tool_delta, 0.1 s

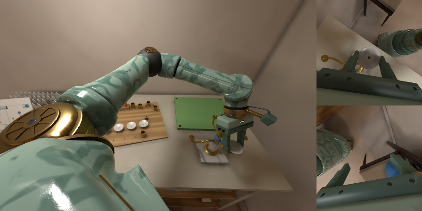R 441 619 -236, 0 100 0, 97 0 -25, 110. L 272 384 217, 14 90 -41, -94 -1 -34, 54. Base. Head 50 41. Camera 1390, 0 66 75, 100 0 0

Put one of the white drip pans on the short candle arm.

R500500500 L495500508500500500497 B500500500
